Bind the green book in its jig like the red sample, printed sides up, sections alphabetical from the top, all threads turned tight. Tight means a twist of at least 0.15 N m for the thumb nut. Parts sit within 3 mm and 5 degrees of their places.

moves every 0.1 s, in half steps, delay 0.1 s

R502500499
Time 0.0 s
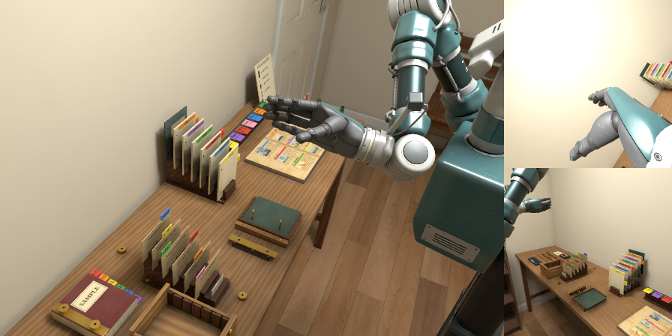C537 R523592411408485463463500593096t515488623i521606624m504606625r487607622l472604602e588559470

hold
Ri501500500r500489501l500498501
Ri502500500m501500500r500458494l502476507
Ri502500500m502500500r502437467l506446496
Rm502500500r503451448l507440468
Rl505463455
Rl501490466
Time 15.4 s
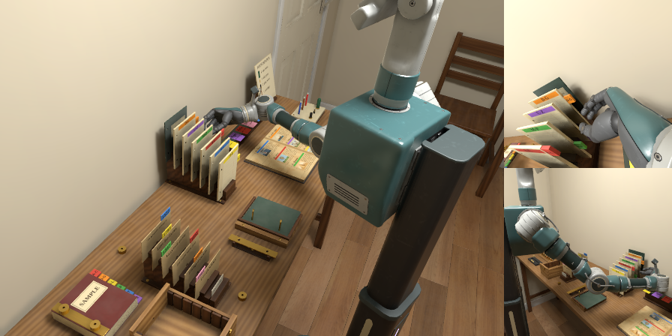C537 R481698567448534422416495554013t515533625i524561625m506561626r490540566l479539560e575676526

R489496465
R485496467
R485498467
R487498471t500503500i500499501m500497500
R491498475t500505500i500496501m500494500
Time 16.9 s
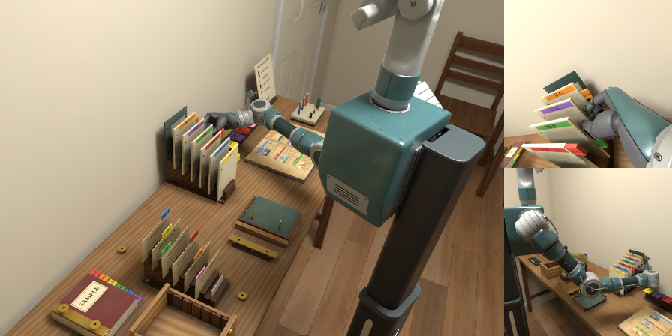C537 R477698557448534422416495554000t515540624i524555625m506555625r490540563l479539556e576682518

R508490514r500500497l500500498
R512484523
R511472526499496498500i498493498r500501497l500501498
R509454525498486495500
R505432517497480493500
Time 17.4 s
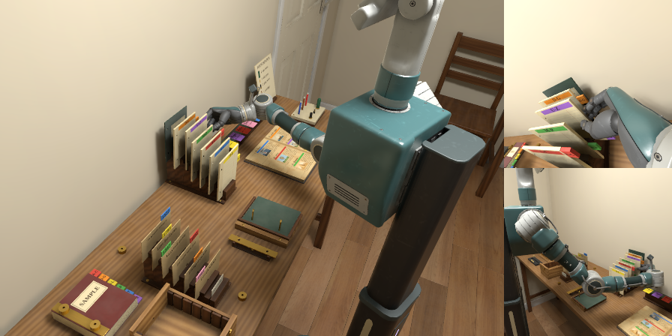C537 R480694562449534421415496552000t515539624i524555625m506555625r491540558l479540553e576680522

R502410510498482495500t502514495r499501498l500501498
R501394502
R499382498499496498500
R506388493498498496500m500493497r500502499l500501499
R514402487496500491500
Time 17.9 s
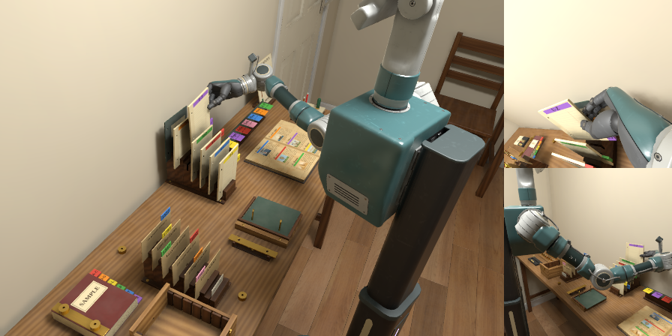C537 R480670563459534415410500543000t515539624i524554626m506554625r490542556l478541551e573671530

R527426477491500480500
R539446465487502471500
R549462458483502466500
R552472455482502464500
R551482458481500462500
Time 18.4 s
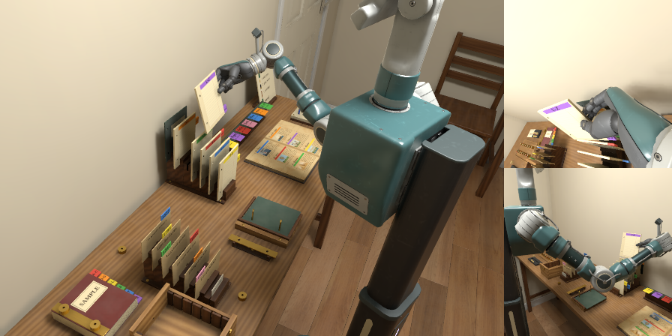C537 R490654556465534412413523543000t515539624i524554626m506554625r490543556l478542551e578670533

R550494456481500462500
R551510458481500462500
R552526455481500462500e551506510
R553542457484500463500e565504513
R555558456484500463500e576502513
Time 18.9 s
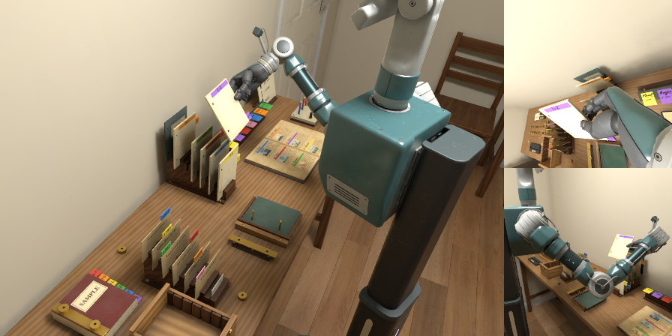C537 R501655547474530408425553539000t516539624i524554626m506554625r490543556l478542551e587672535

R555568456482500464500e568506505
R552572455481500462500e569502507
R552574455483502462500e559504500
R552572455483502462500e552506494
R554574454484500463500e553500496
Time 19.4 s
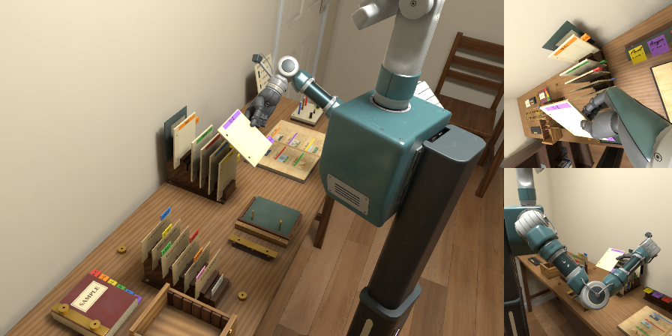C537 R516674535482522404450582528000t516539624i524554626m506554625r490543556l478542551e605673536

R554574454484500463500e551498497
R553574457484500463500
R552572455482502464500
R552574455481502462500e540498496
R554574454483500462500e539494498
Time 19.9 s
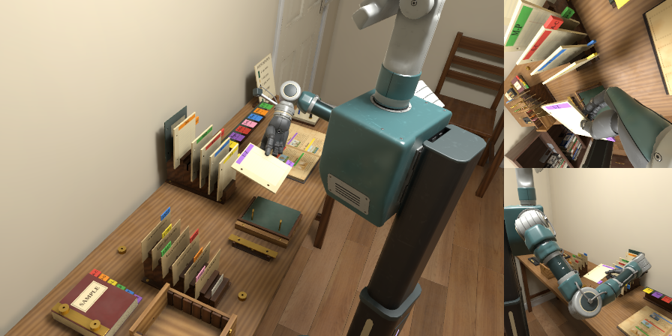C537 R530692524486511402478597514000t516539624i524554626m506554625r490543556l478542551e616675534

R552572459485500465500
R543568464487500471500
R530558474491500480500
R513544485
R504526494
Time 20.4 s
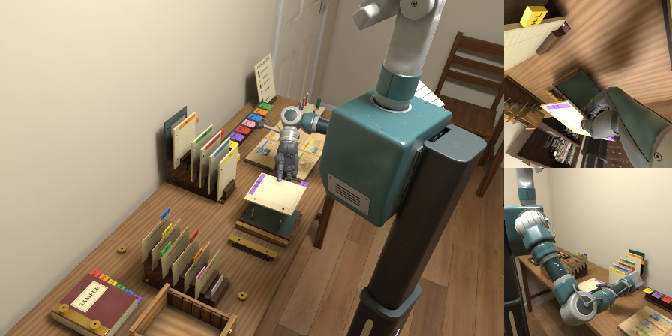C537 R540709516487503401503600503000t516539624i524554626m506554625r490543556l478542551e623676531

R499512498
Ri498493497m499494498
hold
hold
hold
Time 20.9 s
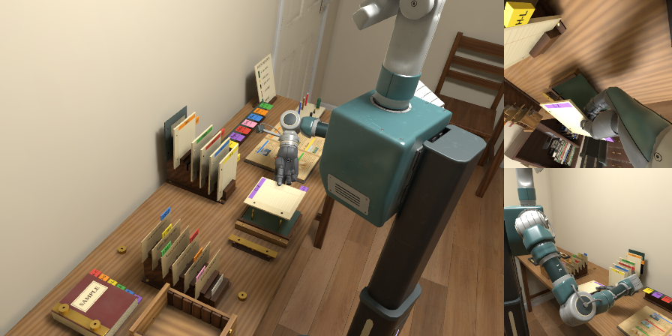C537 R540711516488503401503600503000t516539624i524554625m506554625r490543556l478542551e622677530

hold
hold
R499498498
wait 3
R498502496
R497506497499498503500
R495514498501494506500
R496520500501492508500
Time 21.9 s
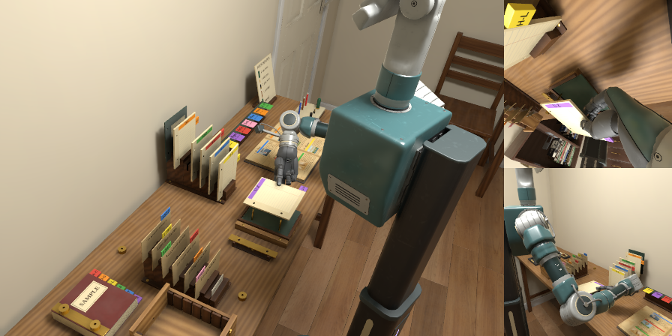C537 R540711516488503401503600503000t516539624i524555625m506554625r490543556l478542551e622677530

R497522499501494506500
R499520498500498504500
R498518496
R500518496
R501514497
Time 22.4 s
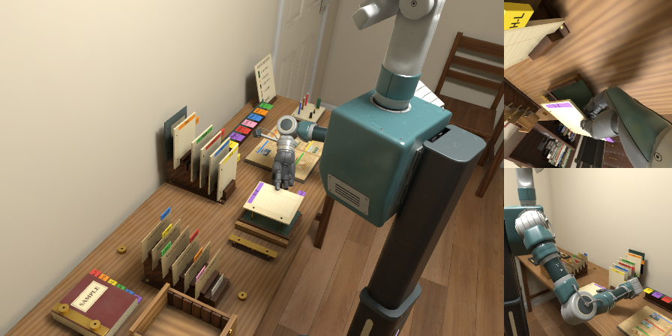C537 R539716516492503400498600503000t516539624i524555625m506554625r490543556l478542551e620678530

R501508497
R499502498t500515494
hold
hold
hold
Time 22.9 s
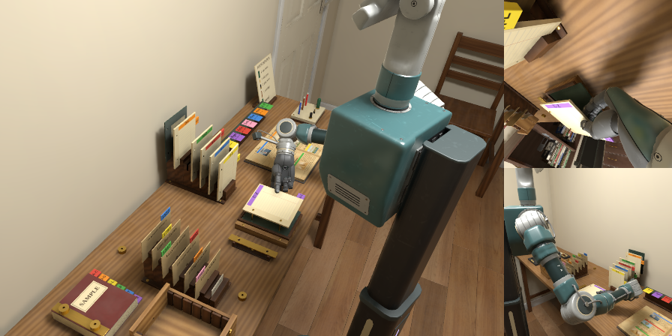C537 R539719516492503400498600503000t515539624i523554625m506554625r490543556l478542551e619679529

hold
R501500497506500499500
R501502497513500499500
R500504496521500497500
R500506496529500496500
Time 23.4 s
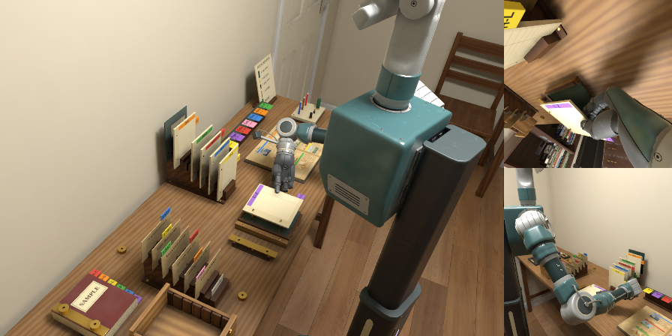C537 R539719516492505400498600505000t515539624i523554625m506554625r490543556l478542551e620678529

R498508496533500496500
R498508496536500497500
R499508494535500495500
R499508494533500496500
R500506496527500497500
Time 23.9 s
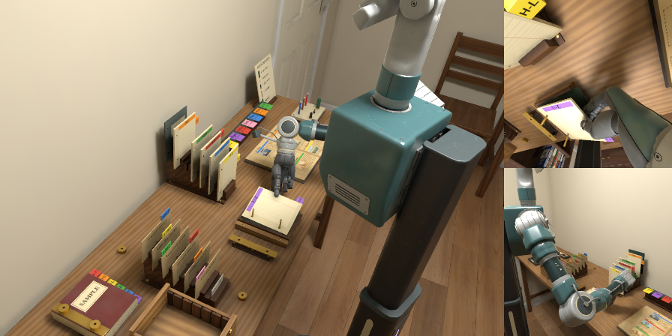C537 R539723516492534406501594534000t515539624i524555625m506554626r490543556l478542551e623676531

R498504496519500498500
hold
hold
hold
R501502497t500507498i499496499m500496498
R501504497t500499500i500499500m500499500
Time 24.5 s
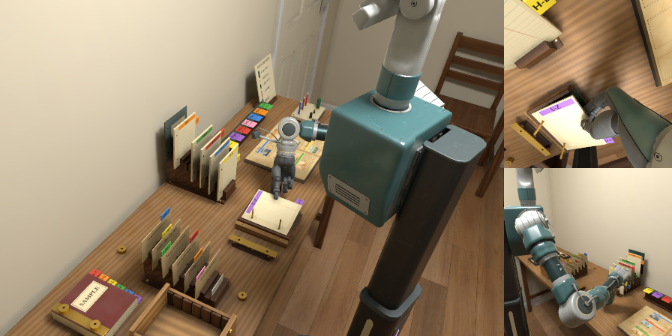C537 R539724516493547412503589546000t515540624i524555626m506554626r490543556l478542551e624676531

Ri500501500m500501500
Rt500499500i500501500m500502500
R500500496t500498500i500502500
Rt500497500i500503500m500502500
Rt500495500i500504499m500505499r500498504l500498503
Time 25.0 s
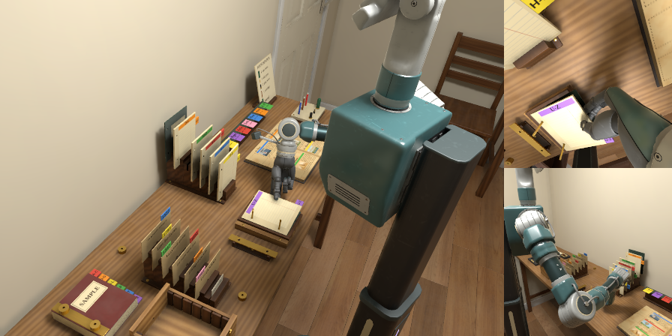C537 R539725516493546412503589546004t515538624i524558626m506557627r490543556l478542551e624676531

Rt500497500i500502499m500504499l500499503
Rt500498500r500498507l501498506
Rl501499503
Rr500500504
R500500500r500500502l500500502
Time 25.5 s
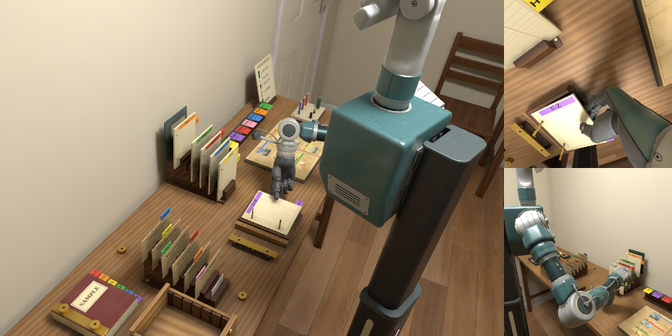C537 R539725515493546412503589546012t515533624i524561625m506560625r490540563l478540556e624676531

R502500505m501501500r500500502
R507504510r500500502
R510506517l500500502
R513512525
R517518534m499500500
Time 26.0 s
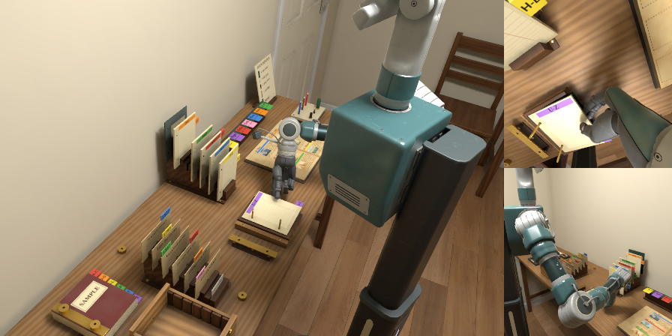C537 R540726518493546412503589546012t515533624i524560625m507561625r490540566l478540558e625675531

R505510546504498514500
R483490560509494535500
R463472569513490553500
R454464573514488562500
R451464572515488563500
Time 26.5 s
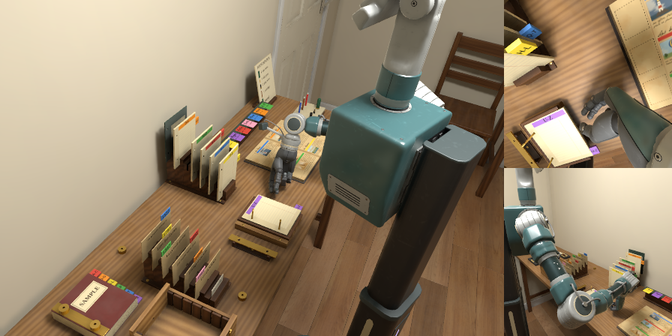C537 R538725531487548414483585550013t515533624i524561625m506561625r490541566l478540559e628673532

R449464568516488565500
R446464561516488565500
R442464556514488566500
R438464547514486566500
R435466540516486565500
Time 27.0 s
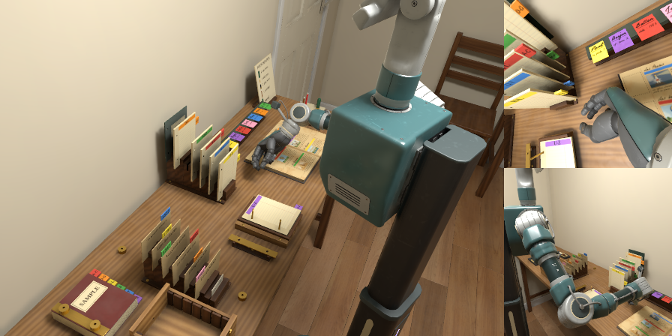C537 R525716549469547417437555555013t515533624i524561625m506561625r490541566l478540559e625676530

R432466534516488565500
R431466533515488563500
R437470517513490553500
R447478495509492540500
R463488477505496522500
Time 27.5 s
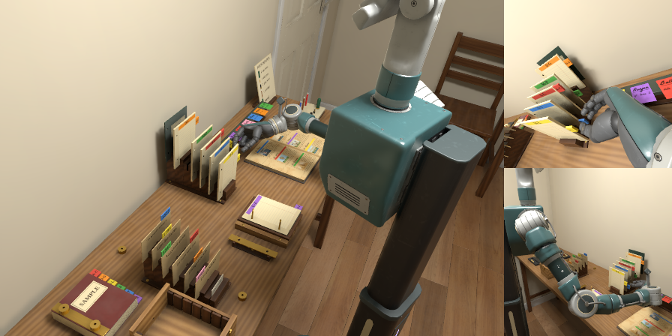C537 R508708558455536418414507550013t515533624i524561625m506561625r490541566l478540559e607682527

R479494472
R489498476501500502500
hold
R499500494
R501498497
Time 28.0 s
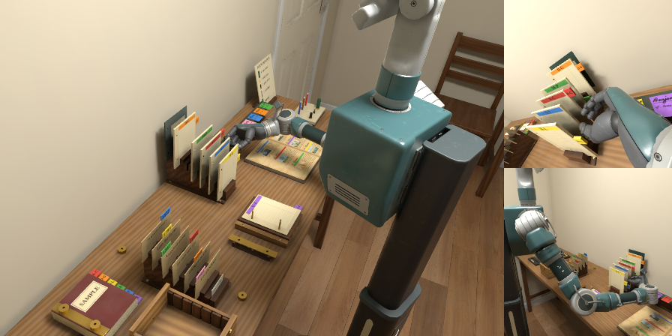C537 R502706554453533418413497548013t515533624i524561625m506561625r490541566l478540559e603684524

hold
hold
R495496485
R488494473502500499500
R484496463
R485498465t500502500i500498500m500498500
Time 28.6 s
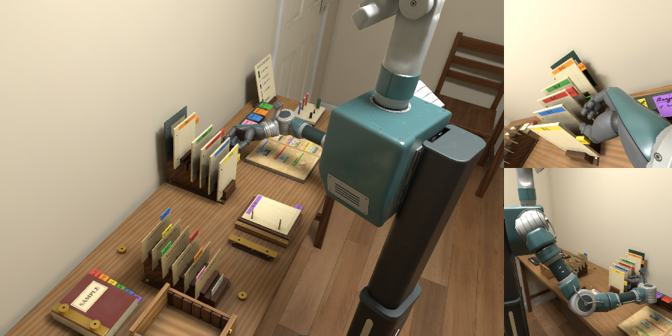C537 R501706552454534418413497548013t515533624i524561625m506561625r490541566l478540559e604685523

R489500470t500504500i500496500m500495500
R491498480i500496500
R496498486t500504500i500495500m500495500
Rt500503500i500495500m500495500
Rt500502500i500495500m500495500
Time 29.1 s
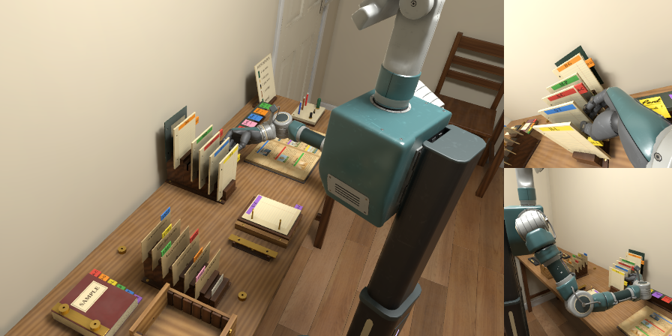C537 R498705546454534418413497549005t515537624i524557625m506557625r490541566l478540559e604687521

Rt500502499i499499499m500499499
Rt501509497i499498499m500498498r500500498l501500499
Rt501514495i498496498m500496497r500500497l501500497
Rt502514495i499494498m500494497r500500497
Ri499493497r500500497l501500497
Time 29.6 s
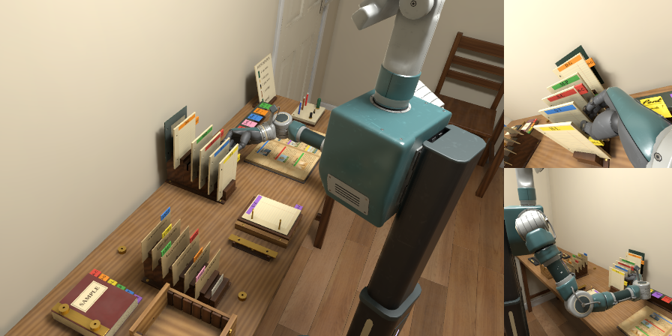C537 R498705546454534418413497548001t515539624i524555625m506555625r490541564l479540558e605687521

Rm499493497r500500497
Rt501513496r500500497l500500498
Rr500500497l500500498
R500498500
R502496505r500501497l500501498
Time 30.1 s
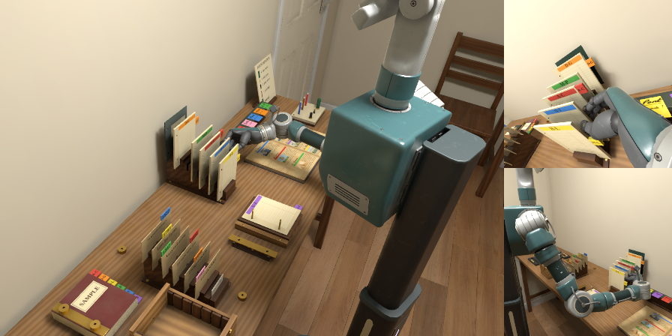C537 R498705546454534418413497548000t515539624i524554625m506554625r490540560l479540554e605687521

R506492515
R512486521
R513478525r499501499l500501499
R513470525500496500500
R510452522499492498500
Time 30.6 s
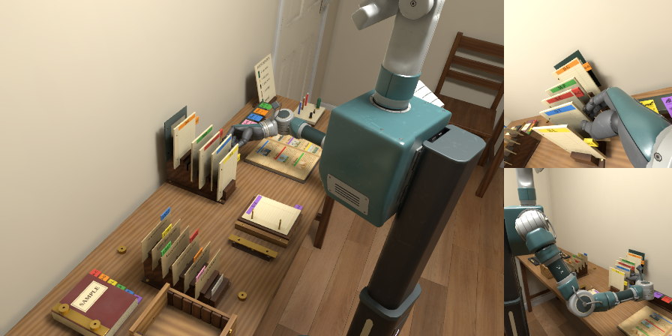C537 R500704549454534418413497548000t515539624i524554625m506554625r490541557l479541552e605685523

R505432515498490496500r500501499l500500499
R502408510498492496500e503466540
R502394504e510468537
R502390499e511470535
R502394495499500498500
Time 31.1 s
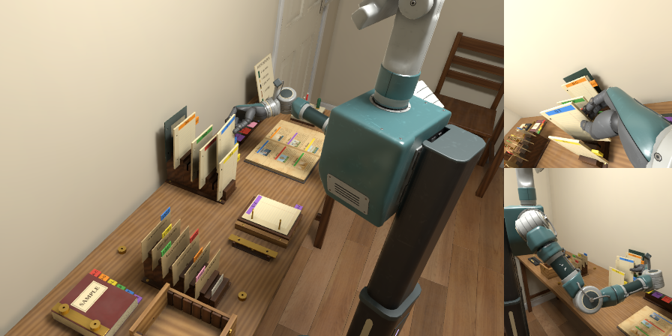C537 R502685554459534415410499543000t515539624i524554625m506554625r490542556l478541551e605679531

R506410489496500491500
R515436480491500480500
R523460472485500472500
R528474470483502466500
R529482467484502463500
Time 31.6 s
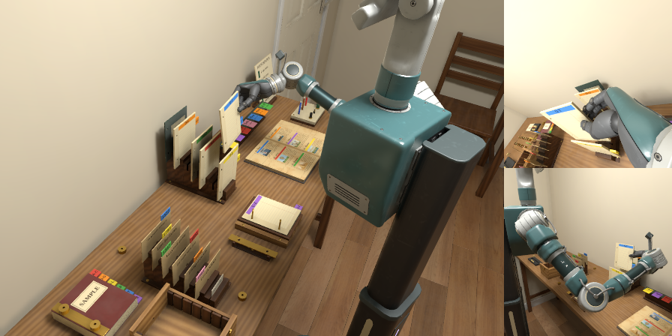C537 R505666551463534413410513543000t515539624i524554625m506554625r490542556l478541551e610672538

R529488467484502463500
R529498466485500465500
R529508466483500466500
R529520467482502464500
R531530467484502463500
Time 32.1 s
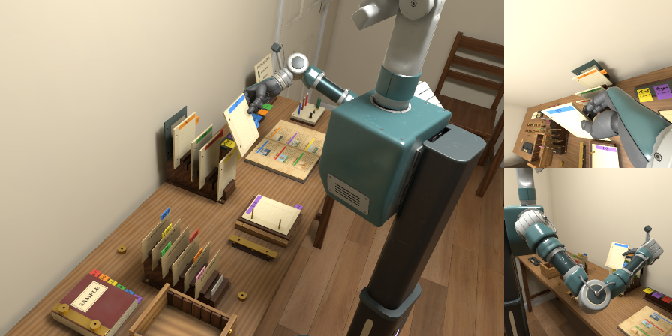C537 R512664543472531409420545540000t515539624i524554625m506554625r490542556l478541551e616666542

R530542465484500463500
R530550465483500466500
R529554466483500466500
R531556467484502463500
R529556466484502463500
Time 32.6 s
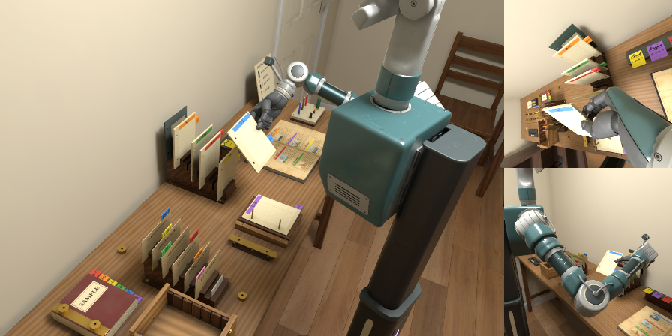C537 R519673536479525406437570533000t515539624i524554625m506554625r490542556l478541551e620665541

R530556465484500463500
R530556465485500465500
R531556467485500465500
R531556467485500465500
R530556465484502463500
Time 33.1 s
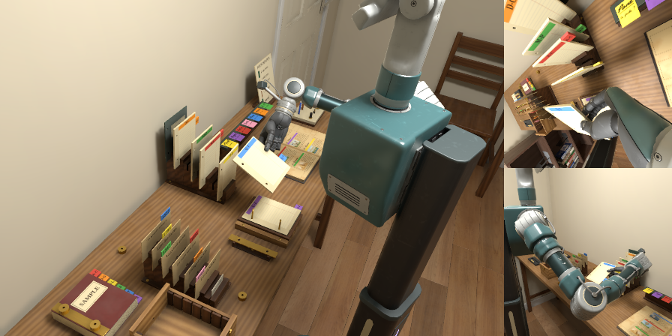C537 R528689527485516402465592520001t515538624i524554625m506554625r490542556l478541551e622667540

R530556465484502463500t502514494i498494498m500494497r500501500
R530556465484500463500
R527554468486500469500
R523554472489500474500
R515548480492500482500
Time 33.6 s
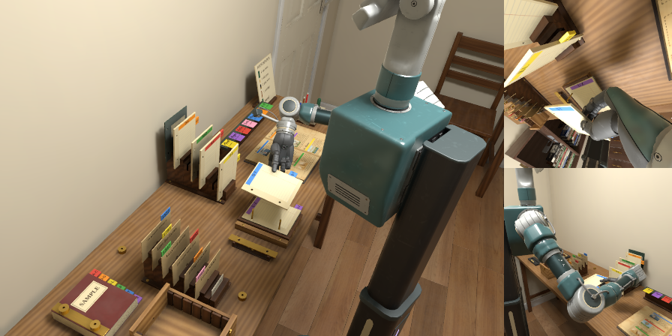C537 R535701519487507401493599508001t515538624i524554625m506554625r490543556l478541551e622670537

R509538490
R502524495
R501510497
hold
hold
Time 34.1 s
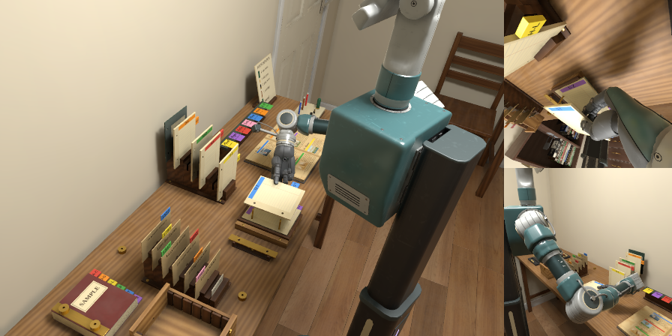C537 R538711517488503401503600503000t515538624i523554625m506554625r490543556l478541551e621672536

hold
hold
R499506498498502501500
R498512496496502502500
R500522496493502505500
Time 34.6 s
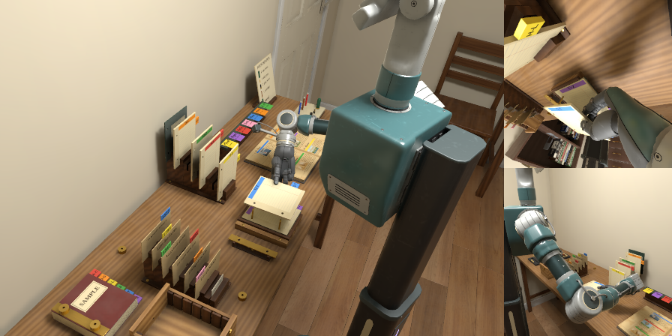C537 R538712517487503401503600502000t515538624i523554625m506554625r490543556l478541551e621672535

R500526496493500505500
R500528496
R500522496
R501516497
R501512497
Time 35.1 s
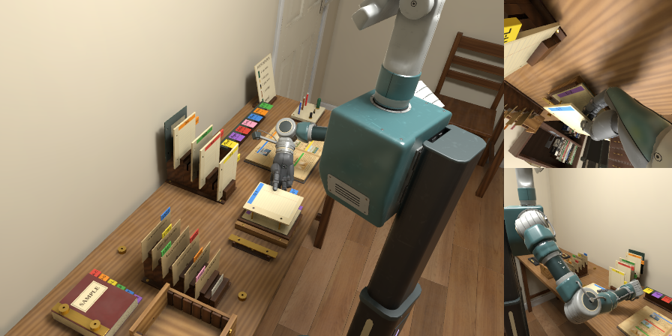C537 R537718516487499401500600499000t515538624i523554625m506554625r490543556l478541551e619675533

hold
hold
hold
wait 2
R499500498506500499500
R499500498513500499500
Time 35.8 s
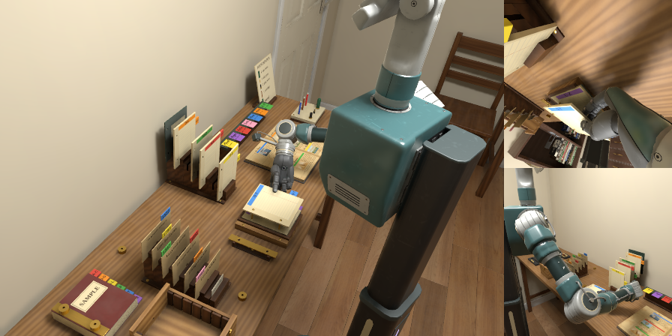C537 R538719516487499401500600499000t515538624i523554625m506554625r490543556l478541551e619675533

R498500496523500498500
R500500496531500497500
R499502494538500496500
R498502495540500496500
R498502495538500496500
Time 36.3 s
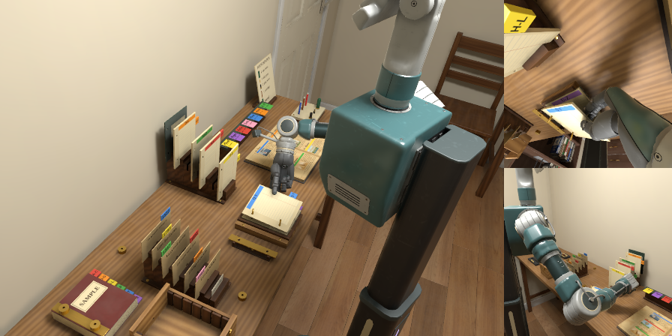C537 R537721516487520403502598520000t515539624i523554625m506554625r490543556l478541551e622673535

R498502495536500497500
R500502496529500496500
R500500496521500497500
hold
hold
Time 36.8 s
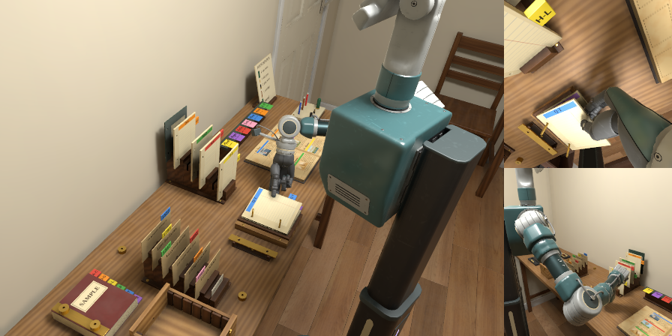C537 R537722516488546412505589546000t515539623i524555626m506554625r490543556l478541551e624670536

Rt501512496
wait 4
R500502496
hold
hold
R501498497502500499500
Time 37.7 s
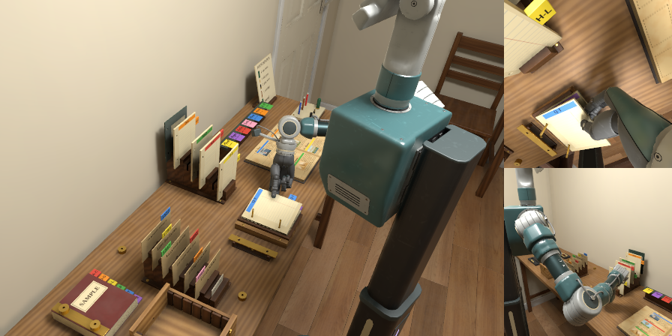C537 R537723516488547412505588546000t515539623i524555626m506554625r490543556l478541551e624670536

hold
hold
R498502496t500506498i499496499m500497499
R498506496t500501500i500499500m500499500
Rt500499500i500501500m500501500
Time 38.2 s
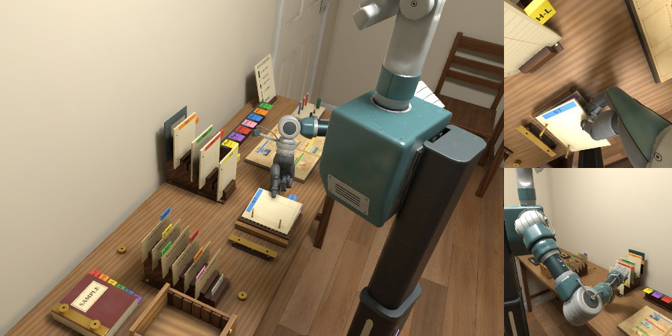C537 R537723516488547413506588547001t515539624i524556626m506555626r490543556l478541551e624670536

Rt500498500i500501500m500501500
Rt500498499i500502499m500502499
Rt500497500i500503499m500503499
Rt500497500
Rt500499500i500502500
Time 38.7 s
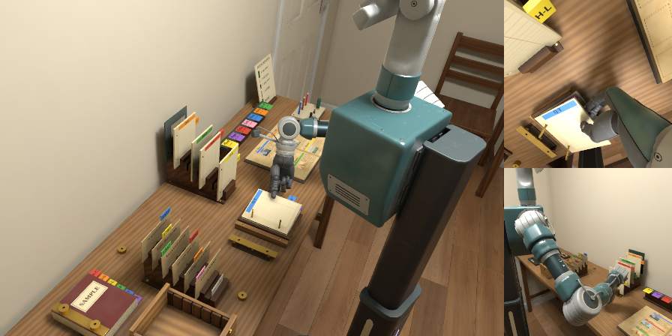C537 R537723515488547413506588547008t515536623i524559625m506558625r490543556l478541551e624671536

Rm500501500
hold
hold
R503500503
R505504507
R508508514
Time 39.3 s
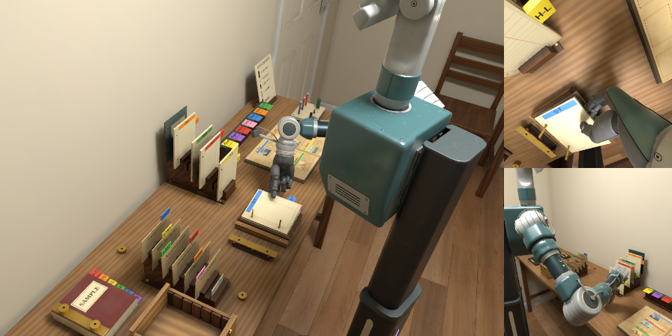C537 R537723516488547413506588547010t515535623i524560625m506560625r490543556l478541551e624671536

R512512521
R516516530
R513516540501498506500
R483494556505492526500i500502501
R451468572510486548500t500499500m500501500r500500503l500499501
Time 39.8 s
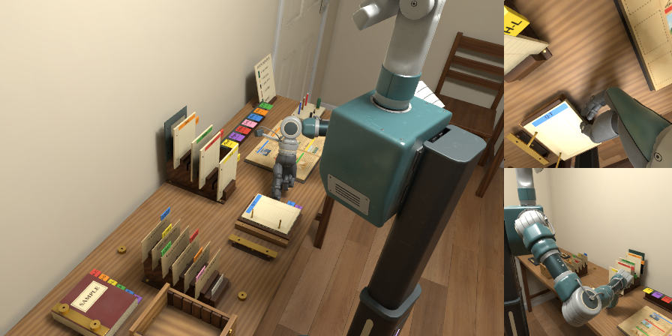C537 R540727522488547413504588547009t515535623i524560625m506560625r490543556l478541551e626669536

R429452582514484562500t500498501r500498506l501498505
R425450583516484565500r500496505l501499504e486496508
R425448583514482566500r500498505l500499503
R423448584514482566500r500499505l500500502
R422450580515484568500r500501503
